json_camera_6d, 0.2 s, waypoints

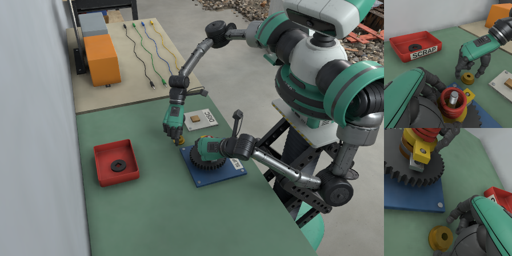R -53 39 1263, 1 76 65, -19 64 -75, 33, tips 15 14 124, 15 80 126, 7 44 74, -10 40 66, -21 39 60. L 58 63 1128, 4 13 99, 100 4 -5, 30, tips 15 -16 124, 15 -76 126, 7 -45 63, -10 -43 56, -22 -41 51. Base. Camera 869, 1 -76 -65
{"right": {"position": [-0.053, 0.039, 1.263], "rotation": [0.981, 0.115, -0.154, -0.192, 0.636, -0.748], "gripper": 0.033, "thumb": [0.015, 0.014, 0.124], "index": [0.015, 0.080, 0.126], "middle": [0.007, 0.044, 0.074], "ring": [-0.010, 0.040, 0.066], "little": [-0.021, 0.039, 0.060]}, "left": {"position": [0.058, 0.063, 1.128], "rotation": [0.046, -0.990, 0.131, 0.998, 0.040, -0.047], "gripper": 0.030, "thumb": [0.015, -0.016, 0.124], "index": [0.015, -0.076, 0.126], "middle": [0.007, -0.045, 0.063], "ring": [-0.010, -0.043, 0.056], "little": [-0.022, -0.041, 0.051]}, "base": [0.000, 0.000, 0.000]}

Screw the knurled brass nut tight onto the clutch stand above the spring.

{"right": {"position": [-0.053, 0.039, 1.263], "rotation": [0.981, 0.116, -0.154, -0.192, 0.636, -0.748], "gripper": 0.033, "thumb": [0.015, 0.013, 0.124], "index": [0.015, 0.080, 0.126], "middle": [0.007, 0.044, 0.074], "ring": [-0.011, 0.040, 0.066], "little": [-0.021, 0.039, 0.060]}, "left": {"position": [0.058, 0.066, 1.131], "rotation": [0.046, -0.990, 0.131, 0.998, 0.040, -0.048], "gripper": 0.015, "thumb": [0.016, -0.040, 0.119], "index": [0.017, -0.053, 0.120], "middle": [0.007, -0.045, 0.063], "ring": [-0.011, -0.043, 0.056], "little": [-0.022, -0.041, 0.051]}, "base": [0.000, 0.000, 0.000]}
